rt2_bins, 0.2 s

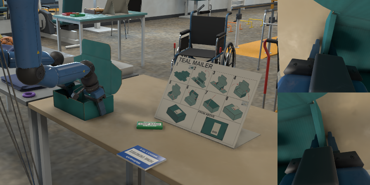R 443 -121 23, 32 0 -95, 1 -100 0, 26. L 442 124 22, 31 0 -95, 2 -100 0, 26. Base. Camera -512 -1417 639, 64 70 -31, 74 -68 0

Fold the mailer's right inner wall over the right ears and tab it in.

0 128 128 126 128 126 128 185 127 128 129 129 126 127 184 128 128 128
